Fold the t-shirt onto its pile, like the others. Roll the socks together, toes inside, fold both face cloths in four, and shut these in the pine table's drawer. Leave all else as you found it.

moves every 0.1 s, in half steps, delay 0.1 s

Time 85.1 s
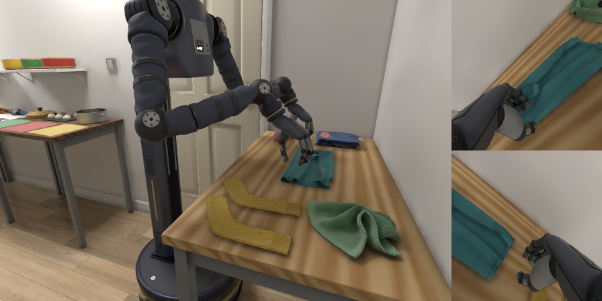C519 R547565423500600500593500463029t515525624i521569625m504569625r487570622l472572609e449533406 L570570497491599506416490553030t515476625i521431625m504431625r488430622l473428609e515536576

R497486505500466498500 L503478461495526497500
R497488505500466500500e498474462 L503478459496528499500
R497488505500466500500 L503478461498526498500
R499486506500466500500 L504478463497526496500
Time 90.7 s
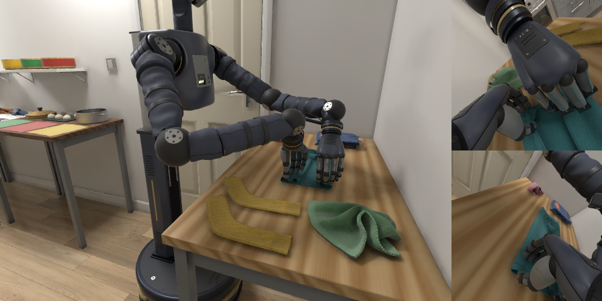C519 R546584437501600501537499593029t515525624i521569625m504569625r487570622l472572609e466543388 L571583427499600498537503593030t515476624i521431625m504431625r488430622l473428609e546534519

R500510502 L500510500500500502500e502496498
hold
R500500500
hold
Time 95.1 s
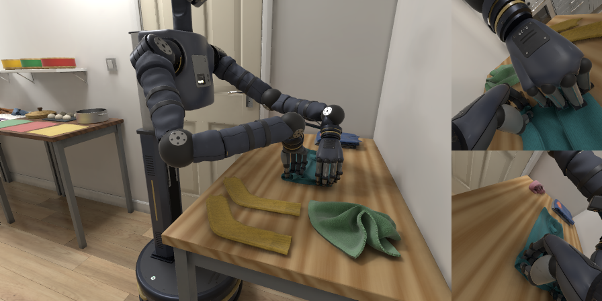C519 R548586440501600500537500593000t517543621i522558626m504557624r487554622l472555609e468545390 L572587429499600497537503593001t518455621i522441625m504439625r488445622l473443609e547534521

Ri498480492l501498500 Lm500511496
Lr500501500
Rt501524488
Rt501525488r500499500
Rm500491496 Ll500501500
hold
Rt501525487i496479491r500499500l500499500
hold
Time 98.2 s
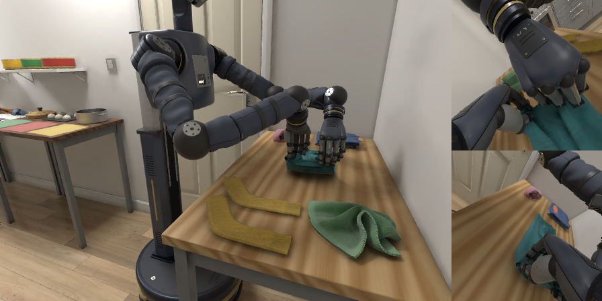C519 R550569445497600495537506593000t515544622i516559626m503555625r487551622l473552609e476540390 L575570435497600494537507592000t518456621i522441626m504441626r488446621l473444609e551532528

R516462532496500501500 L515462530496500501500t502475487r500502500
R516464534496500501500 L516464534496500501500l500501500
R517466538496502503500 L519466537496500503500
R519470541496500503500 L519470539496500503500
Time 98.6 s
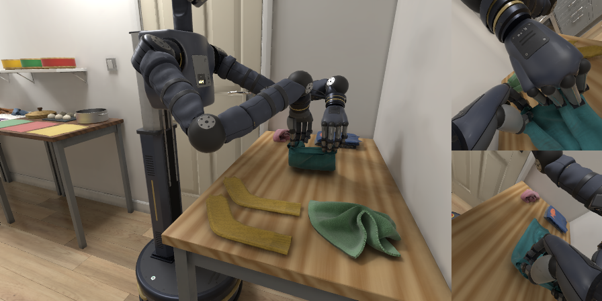C519 R553561452496600492537509592000t515544622i516559626m503555624r487551622l473552609e485537393 L578562442496599490537510592000t517456622i519441625m504441626r487448622l472446609e554530534

R522472543496500501500 L521470541
R520476545496500501500 L522474543498500500500
R520478545496500501500 L522478545496500503500e510490537
R520482545496500501500 L522482547496500503500
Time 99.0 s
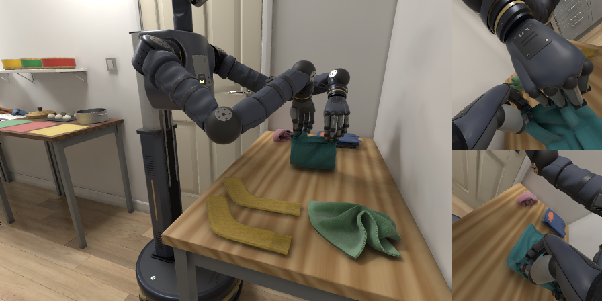C519 R558555462495599489537512592000t515544622i516559626m503555624r487551622l473552609e494533399 L582556451495599488537513592000t517456622i519441625m504441626r487448622l472446609e556529542

R522484547496500501500 L522484547
R523488549 L522488547496500501500
R523492549496500501500 L522490547496500503500
R523494549496500501500 L523494549496500503500
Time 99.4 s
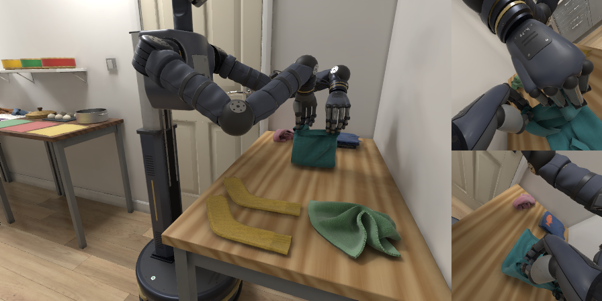C519 R563552472494599486537515592000t515544622i516559626m503555624r487551622l473552609e503530407 L588552462494599485537516592000t517456621i519441626m504441626r487448622l472446609e557528550

R523498549496500503500 L524498549
R523502549 L524502549498500500500
R521506549496500501500 L524504547496500501500
R520510547496500501500 L522508547496500503500
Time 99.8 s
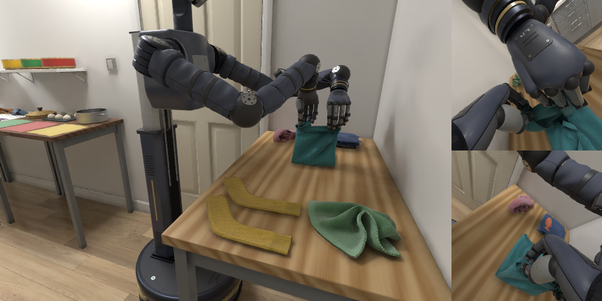C519 R568552483492598483536518591000t515544622i516559626m503555624r487551622l473552609e510527417 L593552472493598483537518591000t517456621i519441626m504441626r487448622l472446609e557528557

R522512545496500501500 L520512545
R520518543e520482533 L522516543498500500500
R517520542496500501500e521472527 L521520541496500501500
R519522537496500501500e519472527 L519522539496500503500
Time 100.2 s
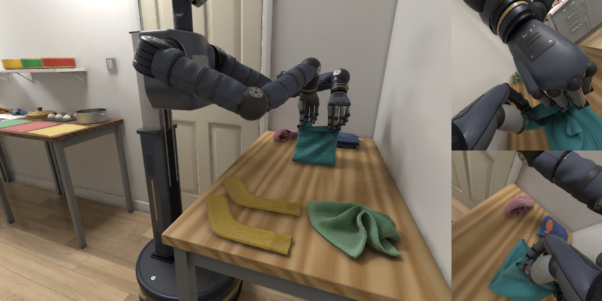C519 R572556492491598480536522591000t515544622i516559626m503555624r487551622l473552609e515524426 L597555482492598480536521591000t517456621i519441626m504441626r487448622l472446609e556529562

R517524538498500500500e517476530 L517524538
R516528536498500500500e515478528 L516528534498500500500m500512495
R514532532496500501500e513480530 L516532532496500501500
R513534528496500501500e512482533 L515534530
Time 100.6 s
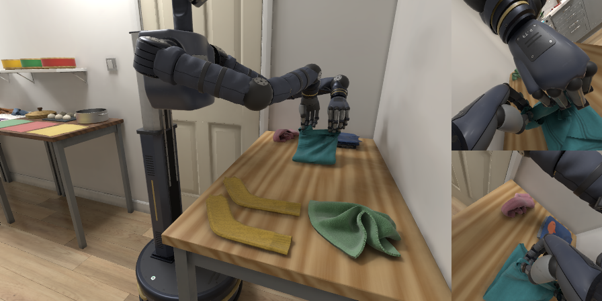C519 R576561500490597477536525590000t515544622i516559626m503555624r487551622l473552609e519518433 L601561490491597478536524590000t517456621i519441626m504441626r487448622l472446609e555530566

R513536526496500501500e510484533 L513536526496500501500
R510538523e509488531 L510538523496500501500
R507540519498500500500e507494529 L510540521
R507542515496500501500e501500530 L509540515498500502500
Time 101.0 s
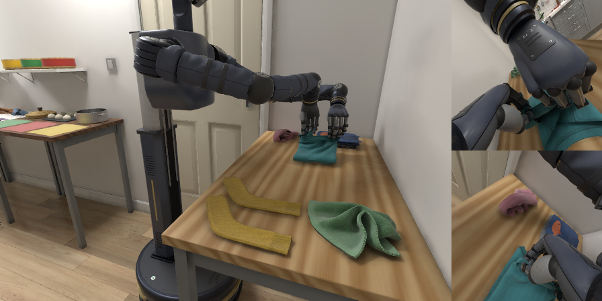C519 R579570506489596475535528589000t515544622i516559626m503555624r487551622l473552609e521515440 L604569496490596475536527589000t517456621i519441626m503441626r487448622l472446609e554532567

R504542513496500501500 L506542511496500503500
R503544508496500501500 L503544508496500501500
R501542506 L501542506496500501500
R501526504498500500500 L500526502
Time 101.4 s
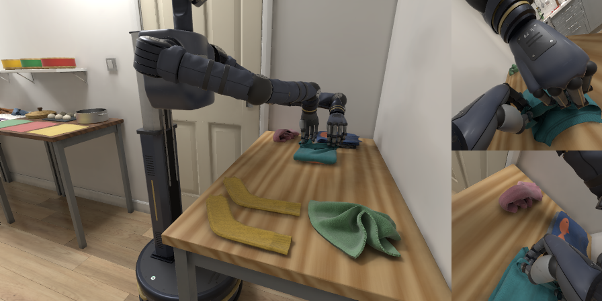C519 R580579508488595472535531588000t515544622i516559626m503555624r487551622l473552609e521516447 L605579498489596473536529589000t517456621i519441626m503441626r487448622l472446609e553534565

hold
hold
hold
hold
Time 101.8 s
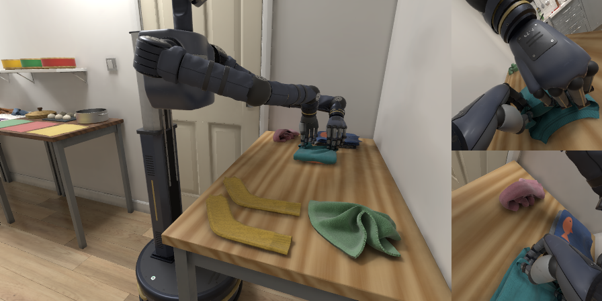C519 R580581509488595471535531588000t515544622i516559626m503555624r487551622l473552609e520518449 L605581498489595472536530588000t517456621i519441626m503441626r487448622l472446609e553535564

hold
hold
R500500498
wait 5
R497500496502502500500 L499502496
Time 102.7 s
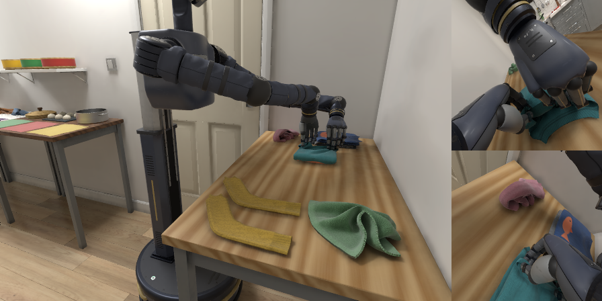C519 R580581508488595471535531588000t515544622i516559626m503555624r487551622l473552609e520518449 L605581498489595472536530589000t517456621i519441626m503441626r487448622l472446609e553535564

R497502494 L499504494
R497504492502500500500 L497504492502500498500
R497502492504500497500i504479492 L497504494t502478489i501518493m501511495
R498500498506500497500t502518492i504482493m501494498r500501500l500502500 L498502498504500499500t501485494i501514495m501508496
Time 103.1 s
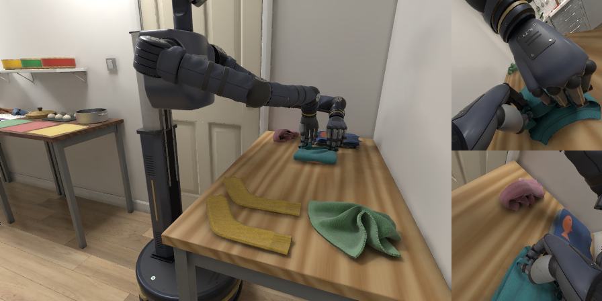C519 R579582507488595473536530589000t516544622i516559626m503555624r487551622l473552609e520518447 L605581497489596473536529589000t517456621i519441626m503441626r487448622l472446609e552535564

R500500500508500497500t500503499i503492497m501500500r500505500l499506500 L500500500508500497500t500488496i500513496m501508497
R501500504508500497500t497493502i499499499m500503501r500507500l499508500 L503498504508500497500t499493498i499510497m501506498r500499500l500499500
R501498504508500497500t496490502i499501499m500505500r500507499l500506500 L501498504508500497500t498503501i500503499m501501499r500494500l500494500
R501498504508500497500t497488502i500503499m500506500r500506500l500506500 L501498504508500497500t498510502i500499500m501498499r500492500l500493500
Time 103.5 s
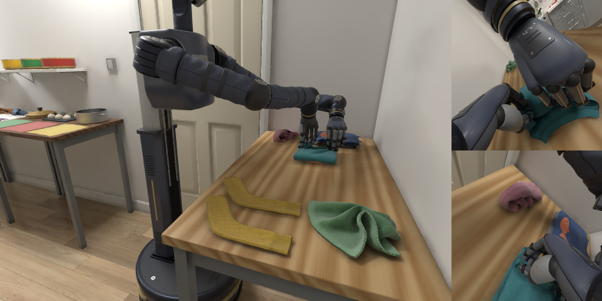C519 R579582508491597478536524590002t517540623i521558625m504557625r487556622l472559609e519520443 L605582497491597477536524590001t517457623i521442626m503441627r487448622l472446609e553535564

R500498502508500497500i500504500r500505500l501505500 L501498504508500497500t498510502i500498500r500492500l500493500
R500498502508500497500i500504500m500504500r500505500l500505500e500500486 L500498502508500497500t498512501i500494500m500496499r500493500l500493500
R501498504508500499500t500497500i500505500m500504500r500505500l500505500e500496488 L500498502508500497500t499507500i500496499r500496500l500496500
R502498502508500499500e500498490 L500498502508500497500t500505500i500495500m500496500r500495500l500495500
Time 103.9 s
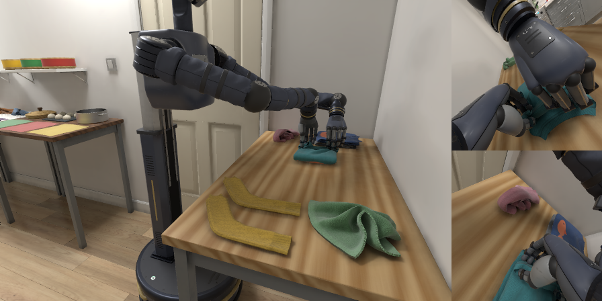C519 R580581509493598483537518591017t514530624i521562625m504563625r487563621l472565609e519521440 L605581498494598483537518591016t515469625i521439626m504438625r487438621l473437609e553534565

R502498502508500497500t501497500i500504500m500503500r500504500l500504500e496506489 L503498504508500497500i500497500l500496500
R500498502508500497500m500502500r500503500e494510489 L503498504510500496500t500503500i500496500m500496500r500496500l500495500
R501498504510500496500t500496500i500504500m500504500r500504500l500504500e496508489 L500498502510500496500t500503500i500496500m500496500r500496500l500496500
R500498502510500496500r500503500 L500498502508500497500t500504500i500496500m500496500r500496500l500496500
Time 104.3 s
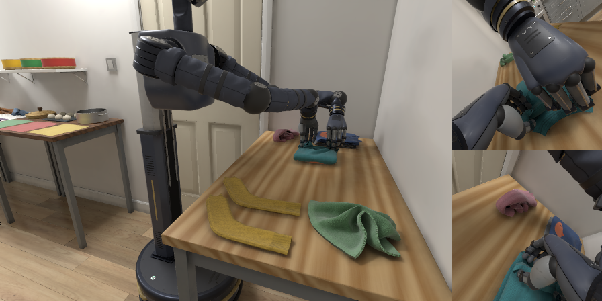C519 R580581509495599489537512592024t515528624i521567625m504566625r487567622l472569609e518522438 L606581499496599490537511592024t515473624i521434625m504434625r487433621l473431609e553533566

R501500504508500497500t500497500e498500488 L501500504508500497500
R501500506510500496500e498498488 L501500506510500496500
R503500508513500496500 L503500508511500496500
R504502510513500494500 L504498510513500496500
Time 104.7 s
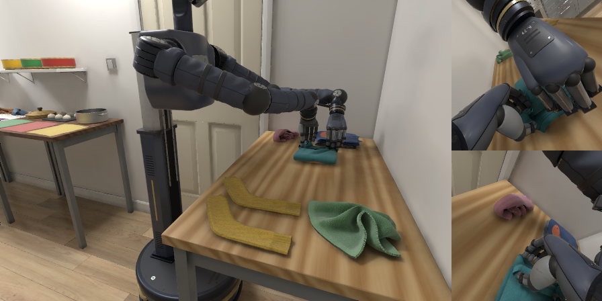C519 R581581511498600497537504593030t515524624i521569625m504569625r487570622l472571609e518522436 L606581501499600497537503593030t515476624i521431625m504431625r487430622l473428609e554533566

R504502510513500494500 L503498508515500493500
R504500510513500494500e494508489 L504500510515500493500
R504500510515500495500e496504489 L504500510513500496500e507486503
R503500508515500495500e494506489 L504500510513500496500
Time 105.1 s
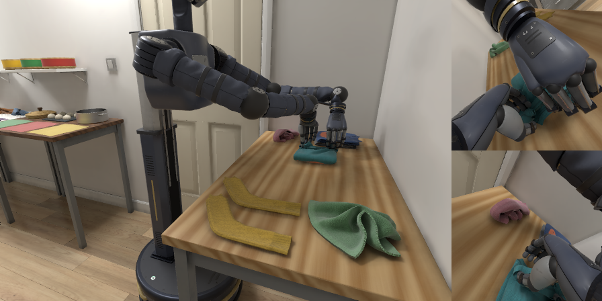C519 R582581514503600507537492592030t515524624i521569625m504569625r487570622l472571609e516525434 L607581503503600508537492592030t515476624i521431625m504431625r487430622l473428609e555531566

R503502508513500494500e497508494 L504500510513500494500
R504502513508500497500 L504500511
R507500517 L505500517
R508500521502500500500 L508500521502500500500
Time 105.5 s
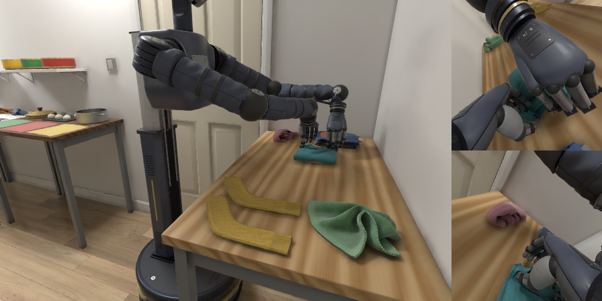C519 R583581516506599515537484591030t515524624i521569625m504569625r487570622l472571609e516526433 L608581506506599515537484592030t515476624i521431625m504431625r487430622l473428609e556529567

R507500519 L507500519
R505500517 L507500517
R507500515 L507500517
R507500517502500498500 L507500515502500500500
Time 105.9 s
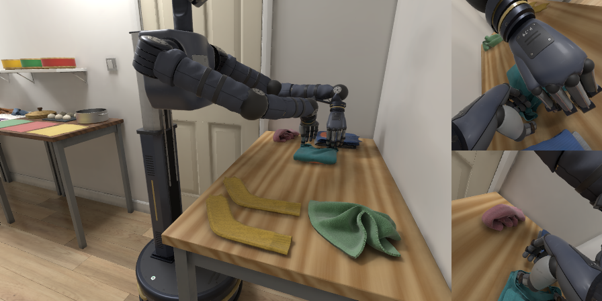C519 R584581520506599516537483591030t515524624i521569625m504569625r487570622l472571609e516526437 L610581510506599516537483591030t515476624i521431625m504431625r487430622l473428609e556528569

R507496517 L507498515
R499484504500504500500 L504484511496500501500
R491468493500506500500 L503468508492500501500
R488460488500508500500 L501462504492500503500
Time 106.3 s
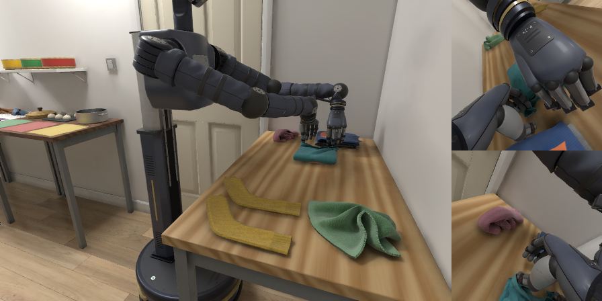C519 R585579522506599516539483591030t515524624i521569625m504569625r487570622l472571609e517526440 L611579513506599514537485592030t515476624i521431625m504431625r487430622l473428609e556527570

R487460486500508500500 L500460500492500503500
R487462486500508500500e504474463 L500460500490500504500
R485464482500508500500 L500464500492500503500t500502500i500498500m500498500r500498500l500498500
R475472462500514500500 L493474493494500503500
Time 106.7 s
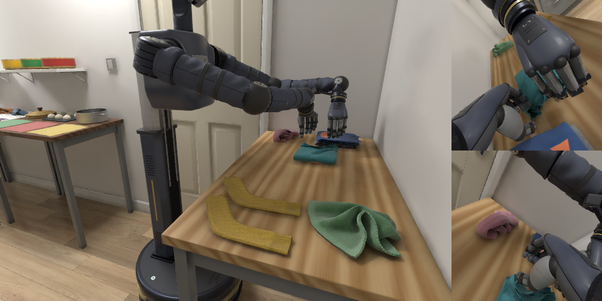C519 R582570519508598516544483588030t515524624i521569625m504569625r487570622l472571609e518521431 L611570513504600508537491592030t515476624i521431625m504431625r487430622l473428609e556525572

R465480435500520500500 L487480484496500503500t500503500i500497500m500497500r500497500l500497500
R460484422502522502500 L483484474
R458486420502522502500 L483484472498500500500t500503500i500497500m500497500r500497500l500497500
R459486424500522502500 L484486476496500501500
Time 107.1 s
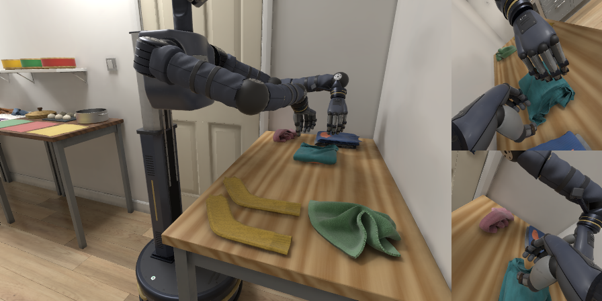C519 R575566505510598515557482580030t515524624i521569625m504569625r487570622l472571609e513518415 L609566509502600506537494593036t515479624i521428625m504428625r487427622l473425609e557525572

R459486426498522500500 L484486480496500503500t500503500i500497500m500497500r500497500l500497500
R459486426498522500500e452494431 L484486480
R459486424500522502500 L484484478498500500500t500504500i500497500m500497500r500497500l500497500
R459484424500522502500 L484484476496500501500
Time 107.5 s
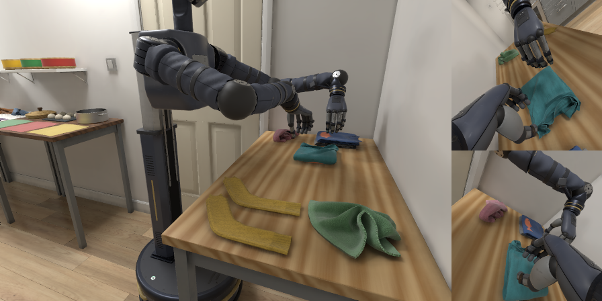C519 R566563488513598512569482570030t515524624i521569625m504569625r487570622l472571609e503518398 L605563505501600503537496593042t514481624i521425625m504425625r487424622l473422609e556525572

R459486424500522502500 L484486476t501503500i500497500m500497500r500497500l500497500
R461486424500522500500 L486486476496500501500t501502500i500497500m500497500l500497500
R461486424498524500500 L484486476t500503500i500497500m500497500r500497500l500497500
R465492423498522502500 L482494477t500502500
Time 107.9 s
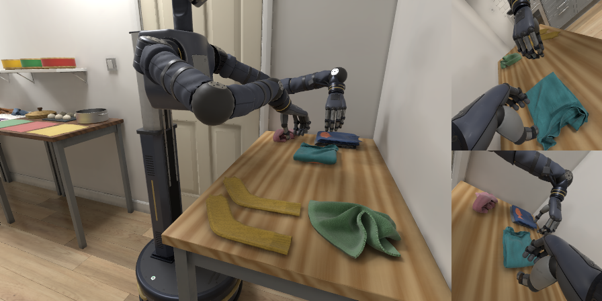C519 R557560471515598511581482556030t515524624i521569625m504569625r487570622l472571609e489518385 L602559499501600501537499593049t515485624i521421625m504421625r487421622l473418609e556526571

R471500424500522502500e436488458 L480502475t500503500i500498500m500498500r500498500l500498500
R474502421500522500500e435486462 L478506475
R474502419500522500500e431486465 L477506473t500502500i500498500m500498500r500498500l500498500
R474502421500522500500 L476506476
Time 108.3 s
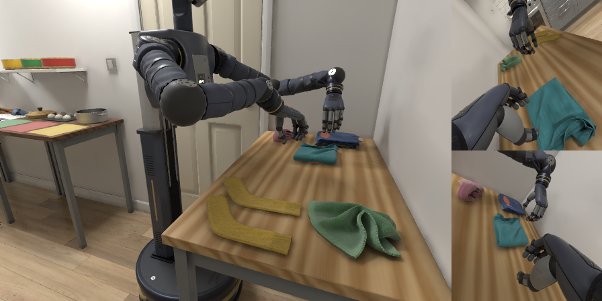C519 R550559454516598508589482542030t515524624i521569625m504569625r487570622l472571609e475516376 L597560494501600501537499593054t515488624i521419625m504419625r487419622l473416609e556527569

R475502423500522500500 L478508475t500502500i500498500m500498500r500497500l500498500
R474502421498522502500 L478508475r500498500
R476502421498524502500 L478506475t500502500i500498500m500498500r500498500l500498500e499504494
R474502421500522500500 L477506473e499502494
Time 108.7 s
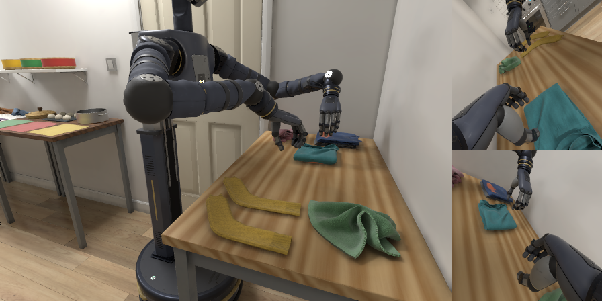C519 R545559436516599505595483526030t515524624i521569625m504569625r487570622l472571609e459513370 L592561488501600501537499593057t515489624i521417625m504417625r487416622l473414609e555529568

R474502421500522500500 L477506473t500502500i500498500m500498500r500498500l500499500
R472502420500524500500 L475506474
R474502421500522500500 L478506475t500502500i500498500m500498500r500498500l500499500
R474502421500522500500 L478506475t500502500
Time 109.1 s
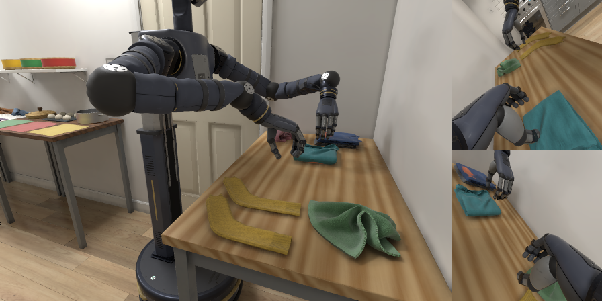C519 R539560418517598502598482508030t515524624i521569625m504569625r487570622l472571609e444508367 L587563482501600501537499593061t515491624i521415625m504415625r487414622l473412609e555530566

R477502427500522500500 L480506477l500499500
R486500456498514500500 L487504486
R496500487
hold
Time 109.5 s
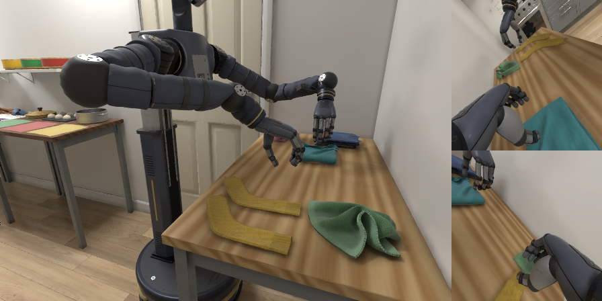C519 R535560406518598500598482496030t515524624i521569625m504569625r487570622l472571609e434504366 L584564478501600501537499593063t515493624i521414625m504414625r487413622l473411609e555532564

hold
hold
L495510497502500500500r500502500l500503500
R498500498 L494520491506500499500t500493500i500503500m500502500r500505500l500506500
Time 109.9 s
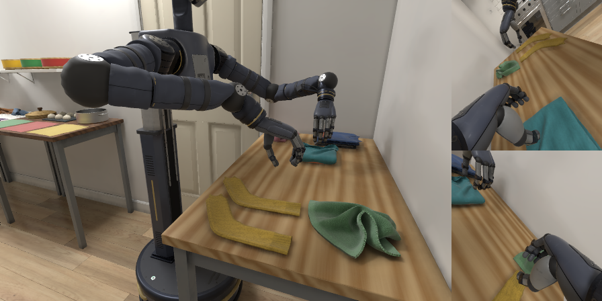C519 R535560406517598499598483496030t515524624i521569625m504569625r487570622l472571609e434504366 L584564478501600501537499593063t515493624i521414625m504414625r487414622l473411609e554532564

L494526489508500499500t500497500m500503500r500503500l500503500
R500500500 L494524491508500497500t500495500i500505500m500505500r500505500l500504500
L492524491510500496500t500496500i500505500m500505500r500504500l500503500
L493524493510500496500i500505500m500505500r500505500l500505500
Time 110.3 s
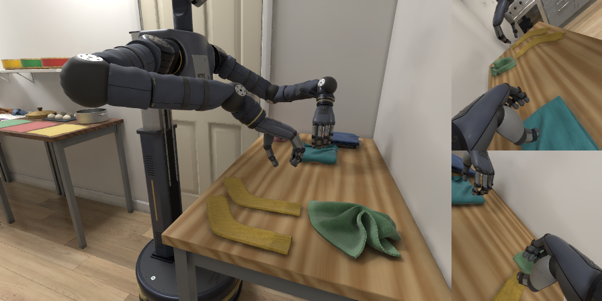C519 R535560406517598499598483496030t515524624i521569625m504569625r487570622l472571609e434504367 L582570476502600507537493593055t515488624i521418625m504418625r487418622l473417609e554533561

L495524493508500497500t500496500i500505500m500505500r500505500l499504500
L494524491508500497500t500496500i500505500m500505500r500505500l499505500
L494524491508500497500t500496500i500505500m500505500r500505500l500505500
L495524493508500497500t500496500i500504500m500504500
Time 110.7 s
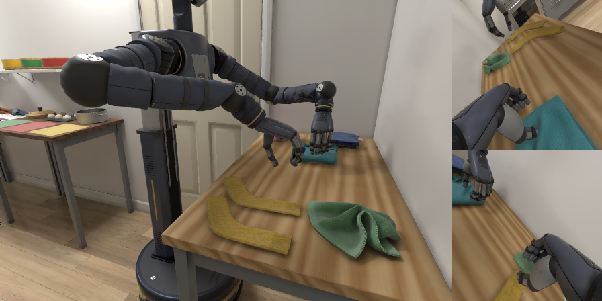C519 R535560406517598499598483496030t515524624i521569625m504569625r487570622l472571609e434504366 L581575475505599513537486592044t515483625i521424625m504424625r487424622l472423609e554534558

L495522497t500498500i500501500m500501500
L498516498t500491498i500505499m500503499r500501500
L500516500502500500500t500497500i500501500m500502500
L500516502t500496500i500503500r500501500
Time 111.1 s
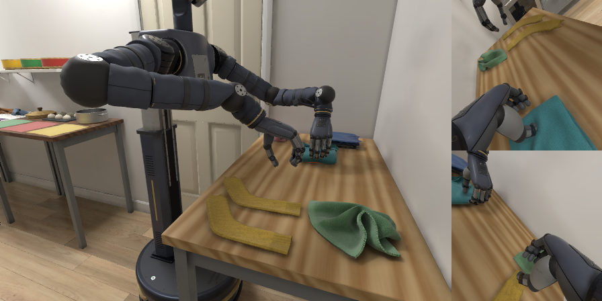C519 R535560406517598499598483496030t515524624i521569625m504569625r487570622l472571609e434504367 L581579474506599516537483591034t515477624i521429625m504427625r487427622l473425609e553535556

L500516502t500503501i500499501m500499501r500501500l500501500
L500514502t500501500m501500500r500503500l500503500
L500514502500500498500i500499500m500501500r500501500l500501500
L500514502502500498500m500501500
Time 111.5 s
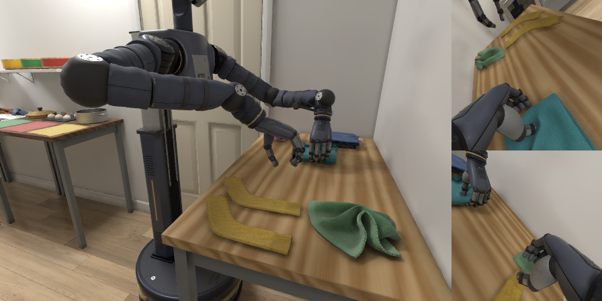C519 R535560406517598499598483496030t515524624i521569625m504569625r487570622l472571609e434504367 L581583474506598517537482591035t515478624i521428626m504428625r487429622l473427609e553536556

L500510502r500499500
hold
hold
hold
L500500500
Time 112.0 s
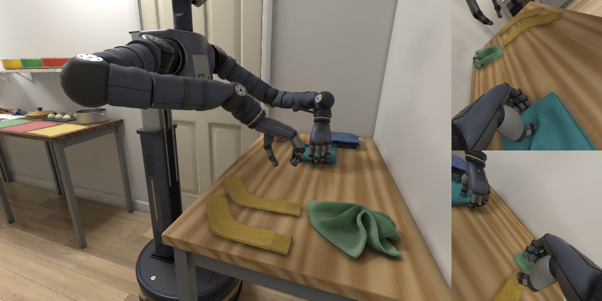C519 R535560406517598499598483496030t515524624i521569625m504569625r487570622l472571609e434504367 L581585475507598518537481591034t515477624i521428625m504429626r487428622l473427609e552537556

L500504500
L500506502
L500506502
L500506502t500501501
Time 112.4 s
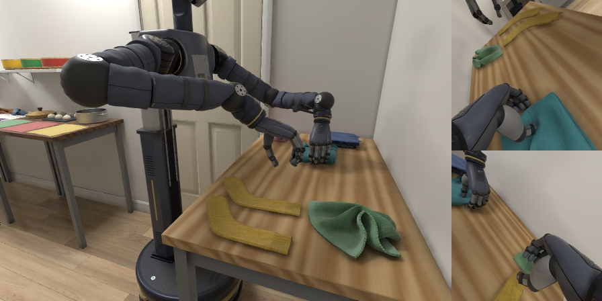C519 R535560406517598499598483496030t515524624i521569625m504569625r487570622l472571609e434504367 L581585475507598518537481591034t515478624i521428625m504429626r487428622l473427609e552537556

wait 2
L500504502
hold
L500504502
L500506502
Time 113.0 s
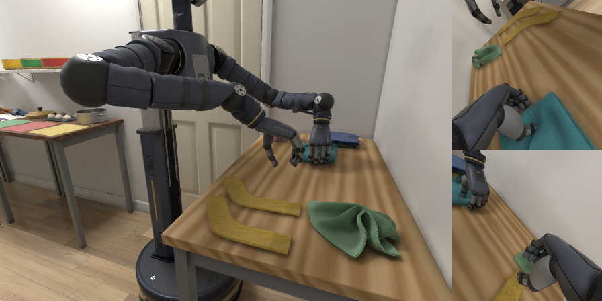C519 R535560406517598499598483496030t515524624i521569625m504569625r487570622l472571609e434504366 L581586475507598517537481591034t515478625i521429625m504429626r487428622l473427609e552537556

hold
Lt500500499
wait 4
Lt500498500i500502500m500502499r500502500l500501500
Lt501495500r500506500l500506500
L503506504t501488498i500506499m500504499
L503506506t502478494i499511497m500506498
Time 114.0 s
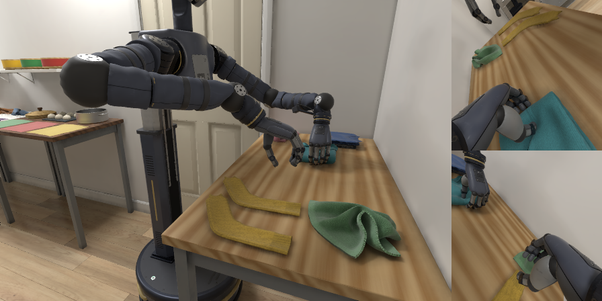C519 R535560406517598499598483496030t515524624i521569625m504569625r487570622l472571609e434504367 L581586475507598517537481591031t515476624i521430625m504430625r487432622l473430609e552537556

Lt503469488i499516495m500509497r500503500l500503500
L500504502t503473490i499514496m500508498r500503500l500503500
L500506502i500511497m500506499r500503500
Lt502486495i500512497m500505500r500503500l500503500
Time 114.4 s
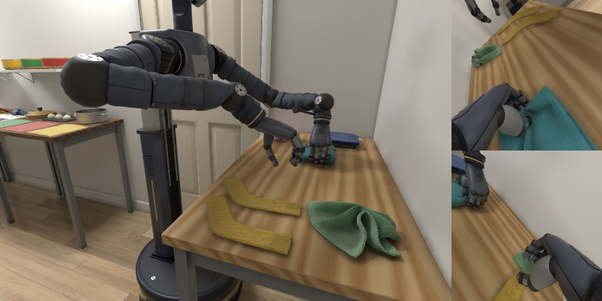C519 R535560406517598499598483496030t515524624i521569625m504569625r487570622l472571609e434504366 L581586476507598518537481591003t516456619i520438623m504438623r487436622l473434609e552537556

L501504504t502486494i500514496m500506499r500504500l500504500
L501506506t502485494m501507499r500504500l500504500
Li499515495m501507498r500504500l500504500
L501506506r500503500
